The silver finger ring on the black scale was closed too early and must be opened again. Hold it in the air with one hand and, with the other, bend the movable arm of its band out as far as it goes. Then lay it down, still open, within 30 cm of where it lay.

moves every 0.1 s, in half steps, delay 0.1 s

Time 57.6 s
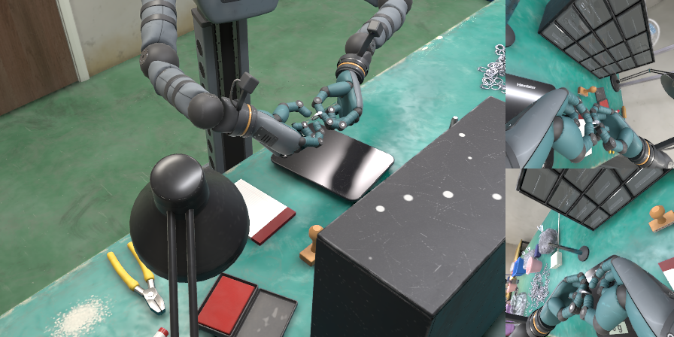C542 R524661468568515572555554437004t518533606i518561608m506543573r490541564l478540557e446651508 L526661468417502444450454573000t517459606i519449607m507455563r490458556l478458551e581653574

Rr500500502l501500501
R499500504498504496500m500501501
R502502507501514487500l500500501
R502502510504520481500l500499501
R502502510505522480500
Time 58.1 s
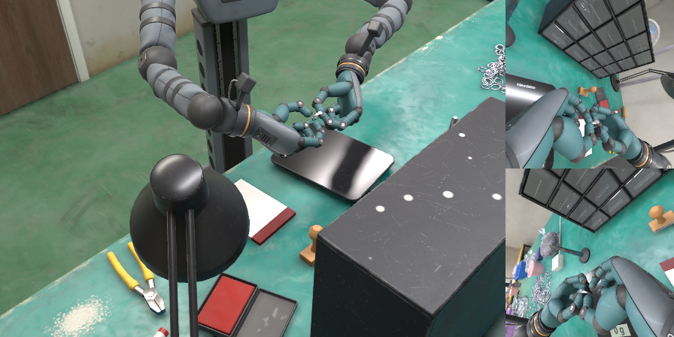C542 R525661468572512569555552434004t518533606i518561608m506544574r490541566l479540559e444655510 L526661468417502444450454573000t517459606i519449607m507455563r490457556l478458551e581653574

R503502508505522480500
R503504508502522480500
R503502508501516484500
R500500506501508493500
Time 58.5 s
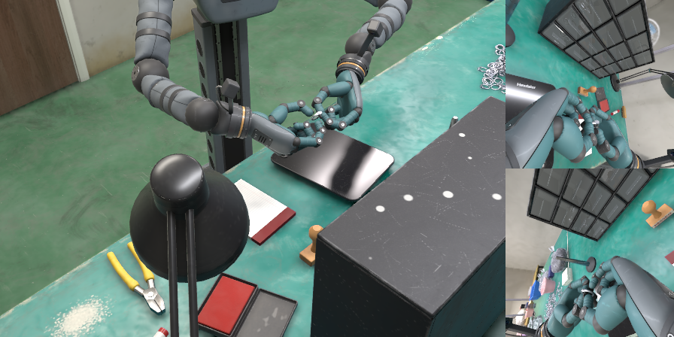C542 R526661469583498556550546427004t518533606i518561608m506544574r490541566l479539560e438666516 L525661468417502444450454573000t517459606i519449607m507455563r490457556l478458551e581653574

hold
hold
hold
Rt500504500i501495500
hold
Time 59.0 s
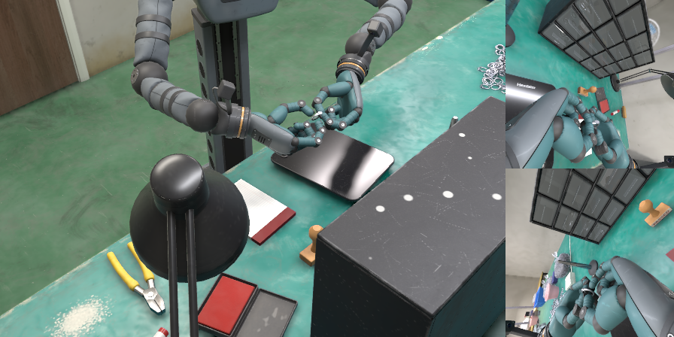C542 R526661469585495553549545425004t518533606i518561608m506544574r490541566l479539560e437668518 L526661468417502444450454573000t517459606i519449607m507455563r490457556l478458551e581653574

Ri501495500
Ri500495500
Ri500495500
Rt499502500i500495499
